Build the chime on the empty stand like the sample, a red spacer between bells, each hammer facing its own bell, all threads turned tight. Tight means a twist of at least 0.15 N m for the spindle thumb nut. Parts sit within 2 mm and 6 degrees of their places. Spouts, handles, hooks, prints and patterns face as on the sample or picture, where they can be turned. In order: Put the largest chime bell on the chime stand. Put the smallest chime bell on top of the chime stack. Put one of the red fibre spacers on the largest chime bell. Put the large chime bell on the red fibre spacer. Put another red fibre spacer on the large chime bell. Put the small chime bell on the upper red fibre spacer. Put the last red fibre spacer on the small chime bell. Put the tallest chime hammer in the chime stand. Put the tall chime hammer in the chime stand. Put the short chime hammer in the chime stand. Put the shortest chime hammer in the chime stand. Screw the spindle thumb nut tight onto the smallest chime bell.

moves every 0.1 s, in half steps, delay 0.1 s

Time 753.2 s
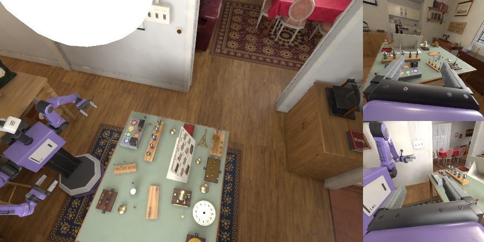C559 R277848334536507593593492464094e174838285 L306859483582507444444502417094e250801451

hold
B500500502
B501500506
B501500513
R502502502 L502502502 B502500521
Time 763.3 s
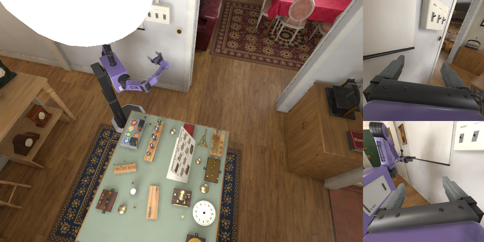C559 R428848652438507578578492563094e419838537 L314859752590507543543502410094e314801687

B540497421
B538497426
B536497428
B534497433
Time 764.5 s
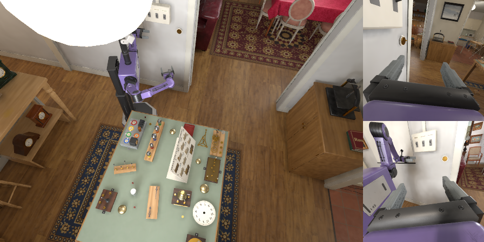C559 R464848611478507597597492523094e405838512 L404859751600507500500502400094e375801693

B503499498
B508499497
B512499496
L505500497 B516499498
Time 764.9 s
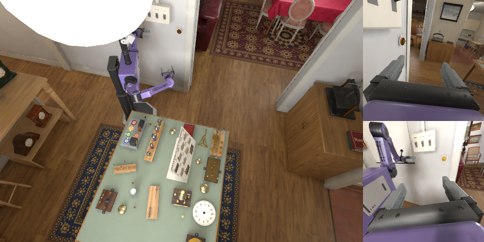C559 R465848611479507598597492521094e407838512 L407859751600507499499502400094e378801693

R505502497 B520499499
B525499499
B528499499
B532499499
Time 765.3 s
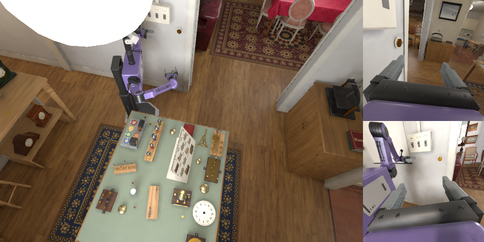C559 R475848609481507598598492519094e414838511 L420859750600507497497502400094e389801693

B535499499
B539500499
B542500500
B545500498
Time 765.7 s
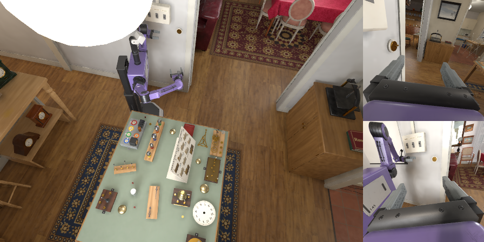C559 R488848608483507598598492518094e424838511 L436859750600507495495502400094e402801693

B548500495
B552500494
B555500493
B558500493
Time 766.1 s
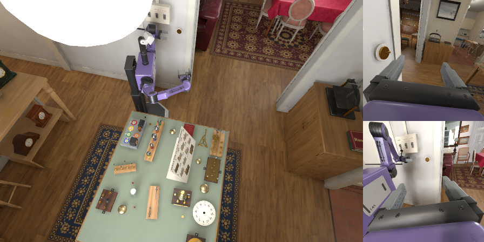C559 R512848605486507599599492515094e446838510 L463859749599507492492502400094e430801693

B560500492
B563500490
B565500489
B567500488
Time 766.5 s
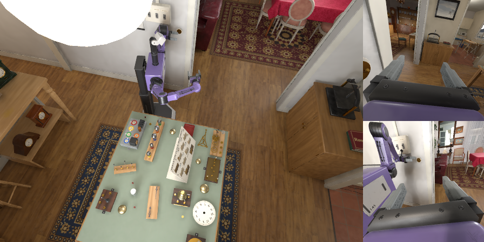C559 R537848601489507599599492511094e469838509 L494859747599507489489502401094e459801692

B569500487
B571500486
B573500486
B574500484
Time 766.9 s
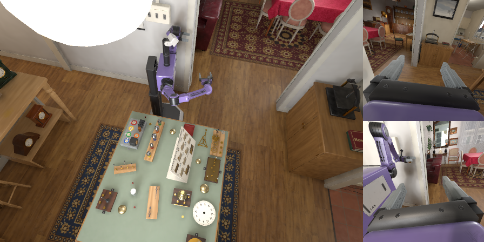C559 R566848596493507600599492508094e494838506 L528859743599507485485502401094e491801689

B575500483
B576500483
B577499483
B578499482
